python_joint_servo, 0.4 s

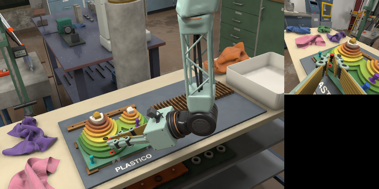R joints -45 62 123 21 -68 1, 738 543 93, 83 36 -44, 40 -92 1, 12. Torso joints 240. Camera 116 1029 751, 59 -62 -52, -75 -65 -9
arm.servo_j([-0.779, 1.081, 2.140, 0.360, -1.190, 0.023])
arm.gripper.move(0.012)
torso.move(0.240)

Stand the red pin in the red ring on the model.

arm.servo_j([-0.792, 1.119, 2.129, 0.382, -1.245, 0.045])
arm.gripper.move(0.000)
